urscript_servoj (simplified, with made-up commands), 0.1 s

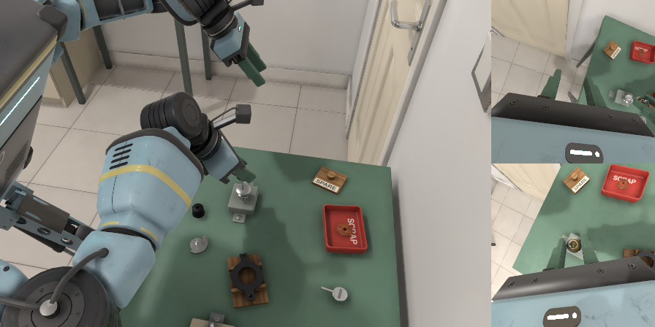R joints 117 15 -86 105 -123 75 58, 535 60 99, 47 32 -82, 56 -83 0, 28. L joints 103 58 -55 124 60 -95 -120, 539 282 168, 57 3 -82, 5 -100 -1, 44. Torso joints 345. Base. Camera 609 -444 662, -10 68 -73, 99 13 -1
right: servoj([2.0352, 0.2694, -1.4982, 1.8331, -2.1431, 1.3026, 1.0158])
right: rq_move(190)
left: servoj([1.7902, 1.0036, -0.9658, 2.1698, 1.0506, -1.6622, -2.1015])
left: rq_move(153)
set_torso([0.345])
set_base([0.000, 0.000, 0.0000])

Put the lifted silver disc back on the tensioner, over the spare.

right: servoj([2.0315, 0.2696, -1.5005, 1.8331, -2.1477, 1.3002, 1.0166])
right: rq_move(255)
left: servoj([1.7901, 1.0029, -0.9664, 2.1701, 1.0498, -1.6624, -2.1012])
